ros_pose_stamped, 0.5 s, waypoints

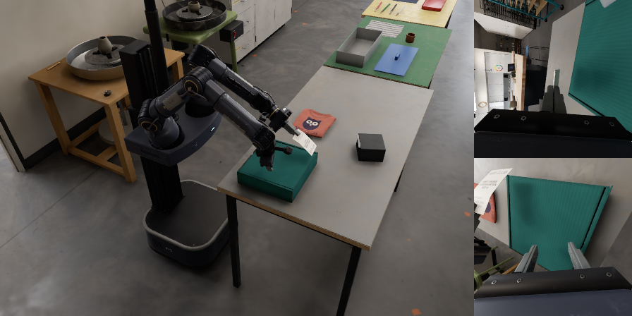R 569 -97 143, -7 47 -88, 26 -84 -47, 58. L 609 72 184, 88 -12 -45, -46 -4 -89, 0. Base. Camera 1094 -1230 1221, -40 65 -65, 87 49 -4
right_pose: {position: {x: 0.5694, y: -0.0971, z: 0.1431}, orientation: {x: -0.960, y: -0.137, z: 0.000, w: 0.244}}
right_gripper: {position: 0.0582}
left_pose: {position: {x: 0.6094, y: 0.0719, z: 0.1838}, orientation: {x: -0.591, y: 0.614, z: -0.412, w: 0.324}}
left_gripper: {position: 0.0003}
base: {forward: 0.0000, left: 0.0000, turn_left: 0.000}

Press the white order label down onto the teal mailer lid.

right_pose: {position: {x: 0.5962, y: -0.0837, z: 0.1409}, orientation: {x: -0.955, y: -0.273, z: 0.013, w: 0.117}}
right_gripper: {position: 0.0492}
left_pose: {position: {x: 0.5626, y: 0.0192, z: 0.1718}, orientation: {x: -0.574, y: 0.633, z: -0.420, w: 0.306}}
left_gripper: {position: 0.0022}
base: {forward: -0.0002, left: 0.0001, turn_left: 0.000}
